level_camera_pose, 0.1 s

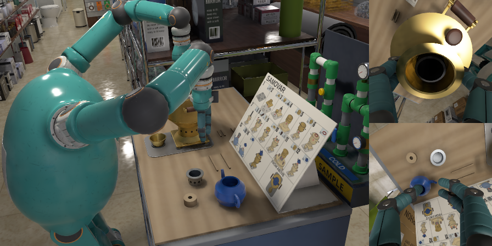R 22 514 913, 0 100 0, 13 0 99, 28, tips 0 -23 145, 12 22 146, -12 22 147. L -28 473 1226, 2 100 2, -69 3 -72, 70, tips 0 45 145, 12 -43 147, -12 -43 147. Base. Camera 727, -3 46 89, 100 7 0
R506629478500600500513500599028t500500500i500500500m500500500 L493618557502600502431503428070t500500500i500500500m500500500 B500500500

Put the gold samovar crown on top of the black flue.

Rt500499500i500501500 L493619556502600502431503428060t500497500i500503500m500503500
